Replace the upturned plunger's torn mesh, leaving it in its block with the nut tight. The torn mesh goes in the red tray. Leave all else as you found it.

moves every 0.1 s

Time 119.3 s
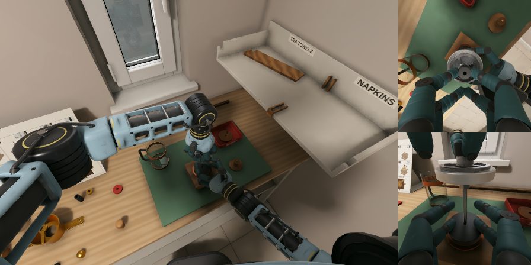C553 R501663334439521576578500562031t519477631i519524631m481524631r481476631e574614238 L499639331500600500587500451014t519515630i519485630m481495628r481506627e434572292

L496500504500531500500
L496500504500531500500
L496500504500530500500
Rr500501501 L497499505500530500500
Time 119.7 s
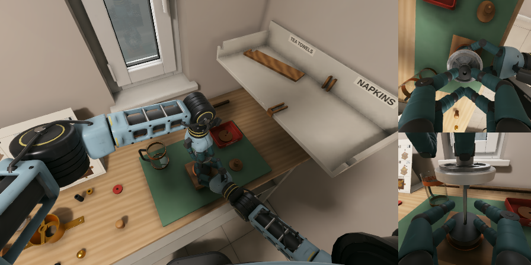C553 R501663334439521576578500562031t519477631i519524631m481524631r481476631e574614238 L497639332500600500562500422014t519515630i519485630m481495628r481506627e434570292

Rm500496500 L497500505500530500500
L498500505500531500500
L498500505500531500500
Rr500501500 L498500506500531500500
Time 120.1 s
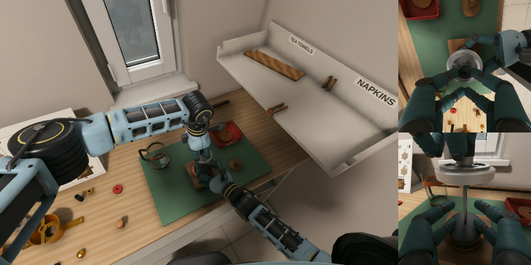C553 R501663334439521576578501562031t519477631i519524631m481524631r481476632e574614238 L496639333500600500532500405014t519515630i519485630m481495628r481506627e434569293

L499499506500531500500
L499499506500531500500
L500500506500531500500
L500500506500531500500
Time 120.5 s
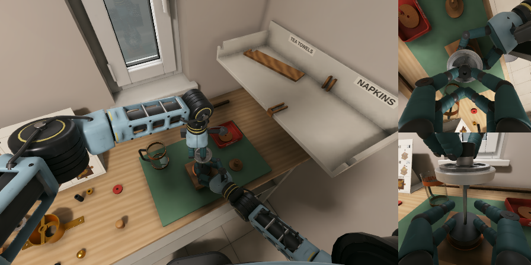C553 R501663334439521576578501562031t519477631i519524631m481524631r481477632e574614238 L496639335500600500497500400014t519515630i519485630m481495628r481506627e435568293

L501500506500531500500
L501500505500531500500
L501500505500531500500
Rr500500499 L502500505500531500500
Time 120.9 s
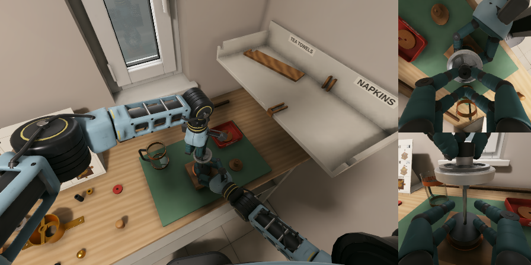C553 R501663334439521576578500562031t519477631i519524631m481523631r481476632e574614238 L496639336500600501467500406014t519515630i519485630m481495628r481506627e436567293

L502500505500529500500
L501500504500521500500t499483493i501528485
Rm500498500
hold
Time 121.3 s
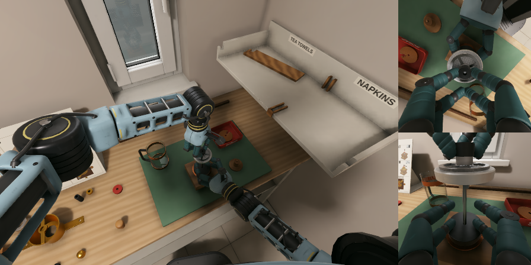C553 R501663334439521577578500562031t519477631i519524631m481522631r481476631e574614238 L497639337500600501444500417014t519516630i519485630m481495628r481506627e437567293

Rr500501500 L500500501
Rm500499500 Li501528485
Li501528485
R501509498 Lt499491497i501515494m500509495r500491495
R501507498m500499500 Lt500499500i500499500m500499500r500499500
R501503497m500501500r500501500 L500497501t500502500i500498500m500498500r500502500
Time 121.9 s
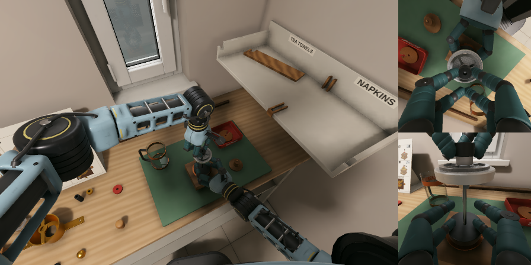C553 R501663334439521576578500562031t519477631i519524631m481522631r481476631e574614238 L497639337500600501444500417017t520517631i519484631m481494628r481506628e437567293

R502497496 L500493500t500504500i500496500m500496500r500504500e499499501
R508493489t500488500i500511500m500513500r500489500 L498485499t500508500i500493500m500488501r500511501e493498500
R517490478t500476500i500523500m500528499r500473499 L494476495501501499500t499508500m500486502r500513502e484493501
R523486469498500498500t500466500i500534500m500541498r500459498 L486470487505501498500t499512500i500489500m500482502r500518502
